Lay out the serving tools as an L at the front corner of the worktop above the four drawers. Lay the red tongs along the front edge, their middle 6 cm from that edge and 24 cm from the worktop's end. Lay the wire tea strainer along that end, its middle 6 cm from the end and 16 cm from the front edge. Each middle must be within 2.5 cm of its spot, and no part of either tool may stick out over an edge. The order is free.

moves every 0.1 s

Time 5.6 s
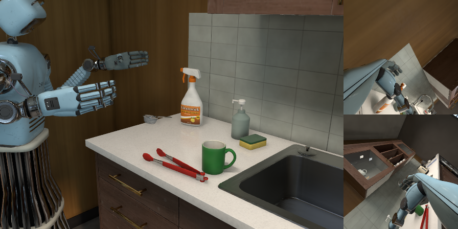C517 R438555500547497588587483453108t516523626i525655627m507655627r489656622l472656603e317594464 L452554657548495413414516451108t516477626i525345627m507345627r489344622l472344603e341614672

hold
hold
Rr500488503l500497502
Rr499453501l502470515
Ri501500500r500421477l507429508
Rr501426450l509413472
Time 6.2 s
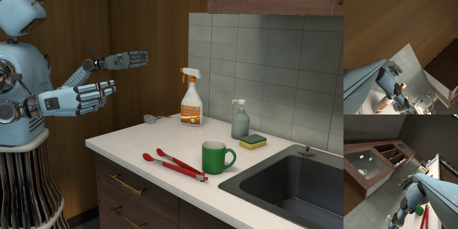C517 R438555500547497588587483453108t516523626i525655627m507655627r488589612l477601617e317594464 L452554657548495413414516451108t516477626i525345627m507345627r489344622l472344603e341614672

Rr502458453l504441448
Rr501488477l502478458
Rr501499496l501497482
Rr501499497l502500497
Rl502500497
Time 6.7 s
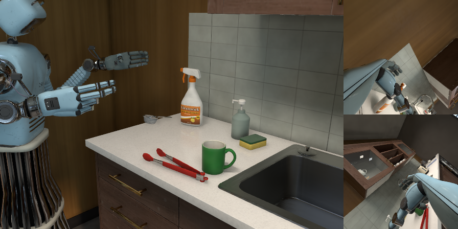C517 R438555500547497588587483453108t516523626i526655627m507655627r491564575l480560567e317594464 L452554657548495413414516451108t516477626i525345627m507345627r489344622l472344603e341614672

Rl501500497
R508503507497499498500r500499497
R518507516494497495500l500500498
R526511522492495493500l500500498
R529512526489494491500
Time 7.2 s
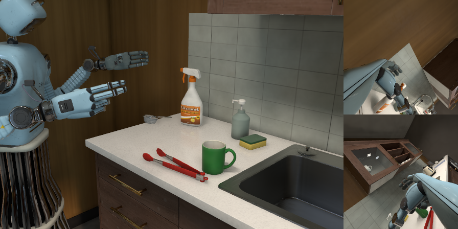C517 R446559508542502591587471460108t516523626i526655627m507655627r491563572l479560563e326598463 L452554657549496413414516451108t516477626i525345627m507345627r489344622l472344603e341614672

R528512527487494490500
R526511527486494490500
R523511527486494490500
R521510527487493490500
R518510527487493490500
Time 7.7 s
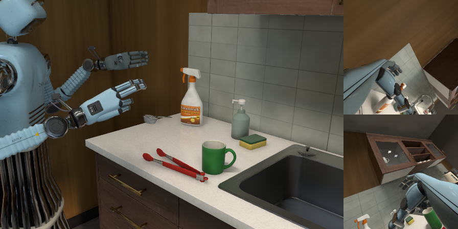C517 R459566523533518593583447481108t516523626i526655627m507655627r491563572l479560563e346596458 L452554657549496413414516451108t516477626i525345627m507345627r489344622l472344603e341614672

R516509526486494489500
R514509526486494489500
R512508526486493490500
R510508526487493490500
R509508526487493489500
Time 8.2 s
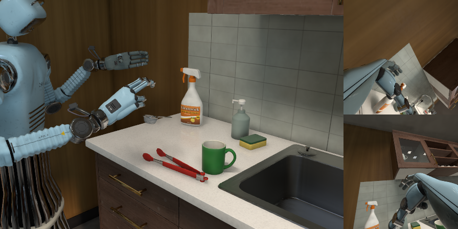C517 R466571537526534590571429506108t516523626i526655627m507655627r491563572l479560563e364590456 L452554657549496413414516451108t516477626i525345627m507345627r489344622l472344603e341614672

R508508527486493489500
R506507527486493489500
R504507527487493490500
R503507527487493490500
R502506527487493489500
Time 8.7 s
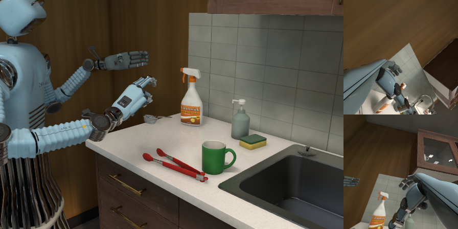C517 R469576552524551583552422534108t516523626i526655627m507655627r491563572l479560563e379583458 L452554657549495413414516451108t516477626i525345627m507345627r489344622l472344603e341614672

R500506527487493489500
R499506527487493489500
R498506527487493489500
R498506528487493489500
R497506528487493489500
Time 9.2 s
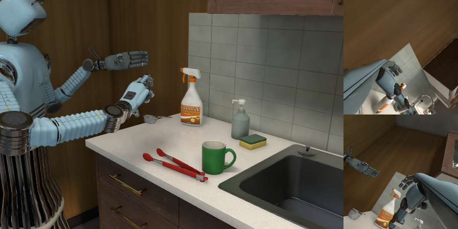C517 R469581567525565572529424558108t516523626i526655627m507655627r491563572l479560563e392577463 L452554657549495413414516451108t516477626i525345627m507345627r489344622l472344603e341614672

R497506528487493489500
R497506528487493489500
R497507528488492489500
R497507528488492489500
R498508529487493489500
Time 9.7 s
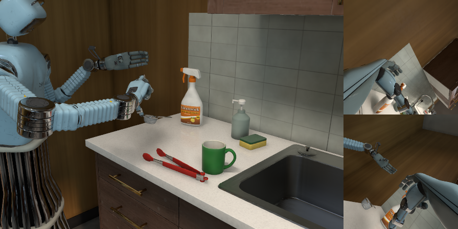C517 R468585582531575559505437577108t516523626i526655627m507655627r491563572l479560563e405569470 L452554657549495413414516451108t516477626i525345627m507345627r489344622l472344603e341614672

R498508530487493489500
R499509530488492489500
R499509530488492489500
R500510531488493489500
R501510532488493489500
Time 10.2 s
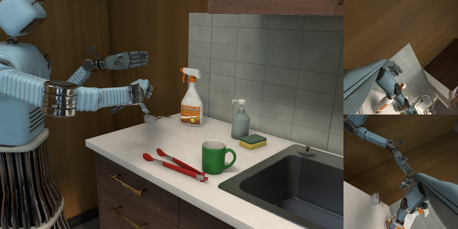C517 R468591598539579546481458589108t516523626i526655627m507655627r491563572l479560563e418559483 L452554657549495413414516451108t516477626i525345627m507345627r489344622l472344603e341614672

R501511533487492489500
R502512534487492488500
R503514536488492488500
R504515537488493489500
R505516537489493489500
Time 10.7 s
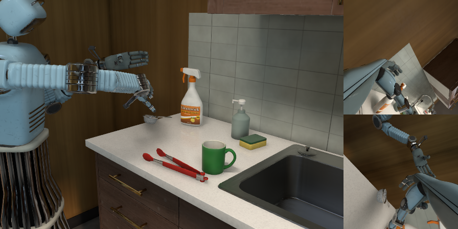C517 R471599617550579534461485591108t516523626i526655627m507655627r491563572l479560563e428549504 L452554657549495413414516451108t516477626i525345627m507345627r489344622l472344603e341614672

R506515537490493490500
R506515533491495492500
R506513530492496493500
R506512525494497494500
R505510521496497495500
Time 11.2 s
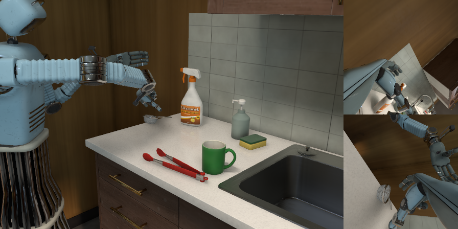C517 R475607634558577527452505588108t516523626i526655627m507655627r491563572l479560563e431547528 L452554657549495413414516451108t516477626i525345627m507345627r489344622l472344603e341614672

R503506512
R500502504500500499500
hold
hold
R496509503t500503500i500496500m500496500
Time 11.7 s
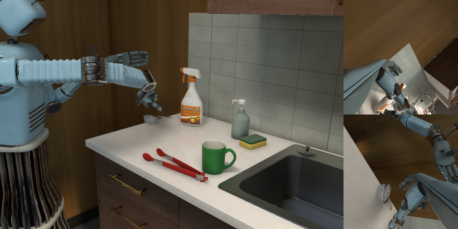C517 R476608636559576527452506587108t516523626i526655627m507655627r491563572l479560563e431548532 L452554657548495413414516451108t516477626i525345627m507345627r489344622l472344603e341614672

R493518505t500505500i500495500m500495500
R492522505t500505500i500495500m500495500
R494521503500501500500t500505500i500495500m500495500
R496520501t500504502i500495500m500495500
R498516500t500504501i500495500m500495500
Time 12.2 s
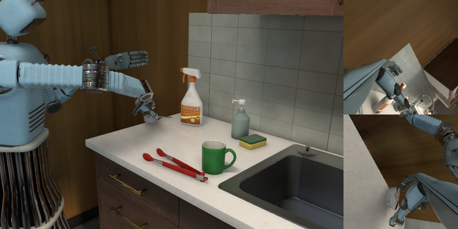C517 R472620638559576527452506588099t516530628i526646627m506646627r491563572l479560563e431555534 L452554657549495413414516451108t516477626i525345627m507345627r489344622l472344603e341614672

R499513500t500506500i500495500m500495500
R500509500i500495500m500495500
R500505500i500495500m500495500
Ri500495500m500495500
Ri500495500m500495500
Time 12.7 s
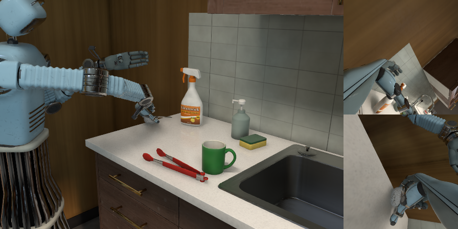C517 R473623638559576527452506588087t516534628i526638627m506639627r491563572l479560563e431558535 L452554657548495413414516451108t516477626i525345627m507345627r489344622l472344603e341614672

Rt500503499i500495500m500495500
Rt500503500i500495500m500495500
Rt500504500i500495500m501495500
Rt500504500i500495500m501495500
Rt500505500i500495500m500495500
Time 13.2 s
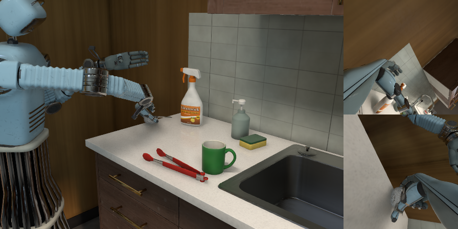C517 R473623638559576527452506588074t516540627i526630627m507631627r491563572l479560563e431558535 L452554657548495413414516451108t516477626i525345627m507345627r489344622l472344603e341614672

Rt500505500i500495500m500495500
Rt499500500i500499500m500495500
Rt500501500i500499500m500499500
Rt500503500i500497500m500498500r500500498l501500498
Rt500507501i500496500m500497500r500499496l501500496
R499498499t500507501i499495501m500496500l502500496
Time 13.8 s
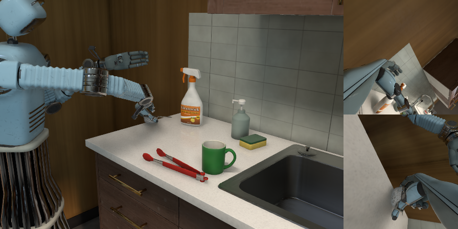C517 R472623638559576527452506588068t516544628i526629627m507628627r491562569l479560560e431558535 L452554657548495413414516451108t516477626i525345627m507345627r489344622l472344603e341614672

R499492499t500507501i499494501m500494500r500500496l501500496
R500484500i499494500r499500496l501500496
R500478500r499500496
R500476499r499500496l500500497
R499484499r500500496l500500497
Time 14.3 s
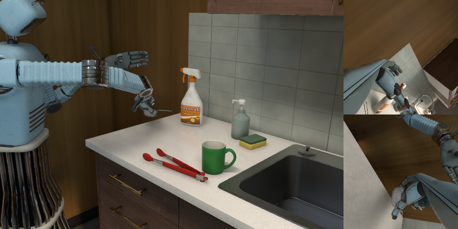C517 R472614638559576527452506588066t516545628i525628627m507628627r491561563l479561555e431551534 L452554657548495413414516451108t516477626i525345627m507345627r489344622l472344603e341614672

R500494500
Rr500501497l501501497
hold
R498499498
R491499488r499502499l500501498
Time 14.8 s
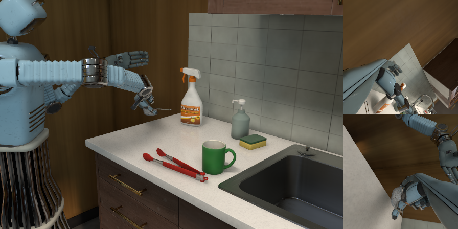C517 R472613637559576527452506588066t516545628i525628627m507628627r491562559l479562552e431550533 L452554657548495413414516451108t516477626i525345627m507345627r489344622l472344603e341614672

R483500477
R476500468
R472500463500499500500r499502499
R469500460
R467500458
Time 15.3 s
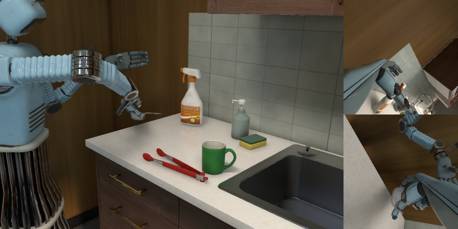C517 R457613619560576527452506588066t516545628i525628627m507628627r490564558l478563551e430542514 L452554657548495413414516452108t516477626i525345627m507345627r489344622l472344603e341614672

R468500459
R469500461
R472501464
R475502468
R479506473
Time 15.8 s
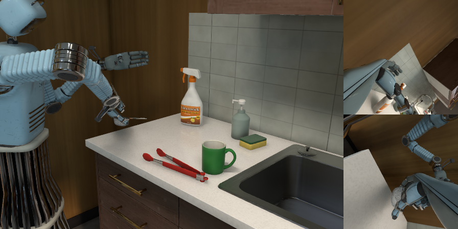C517 R442613599560576527452506587066t516545628i525628627m507628627r490564558l478563551e423535495 L452554657548495413414516452108t516477626i525345627m507345627r489344622l472344603e341614672

R484512478
R490517486
R495519493
R498517497
R499512499
